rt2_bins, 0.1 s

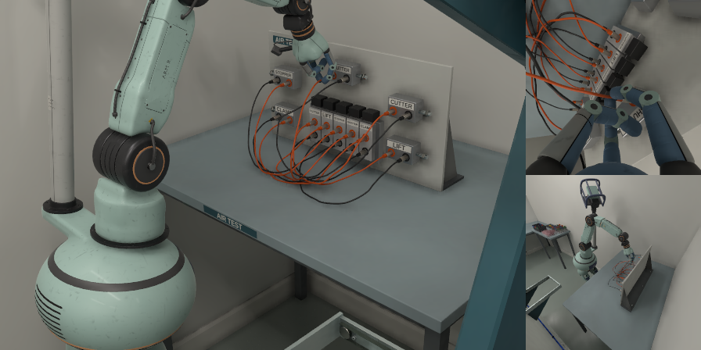R 587 45 256, 44 1 -90, 90 3 44, 13, tips 0 28 101, 7 -1 142, -8 -1 143. Base. Camera -644 -1115 778, 59 68 -43, 74 -67 -4

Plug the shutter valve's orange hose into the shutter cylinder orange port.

0 130 128 128 128 128 128 232 128 128 128 128 128 128 131 129 126 128 128 128
